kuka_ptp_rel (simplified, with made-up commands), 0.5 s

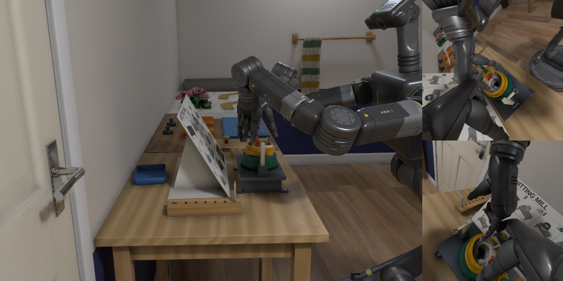R joints 82 15 -55 101 -129 94 -132, 524 31 161, -4 10 -99, 92 39 0, 96, tips 15 -12 123, 24 105 124, 6 106 125, -10 40 66, -22 39 60. L joints 93 25 -58 74 96 -100 -47, 546 114 177, 3 20 -98, 13 97 20, 71, tips 15 12 123, 15 -105 124, 6 -43 74, -10 -40 66, -22 -39 59. Torso joints 189. Base. Camera 613 1304 498, 5 -96 -26, -100 -5 -2

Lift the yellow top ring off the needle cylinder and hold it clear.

R: PTP_REL {A1 -1.96, A2 0.85, A3 -1.43, A4 0.77, A5 -1.44, A6 -1.93, A7 0.33}
L: PTP_REL {A1 -3.27, A2 0.93, A3 -0.59, A4 1.83, A5 -1.80, A6 2.35, A7 -0.55}
L: GRIP(71.8)
